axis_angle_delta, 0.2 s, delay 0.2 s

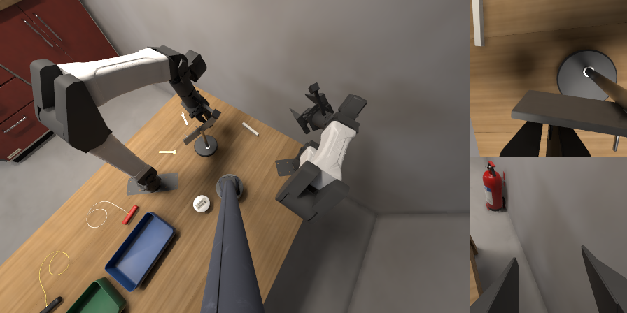R 284 -314 116, 81 16 -56, 45 -77 44, 75. L 241 48 100, -8 -21 -97, -54 83 -14, 8. Camera -105 -7 619, 36 -5 -93, -13 -99 0

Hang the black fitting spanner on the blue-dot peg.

left position: 0.0 -0.1 0.0; rotation: -0.56 -0.67 -0.48 0.3; gripper: 2.6
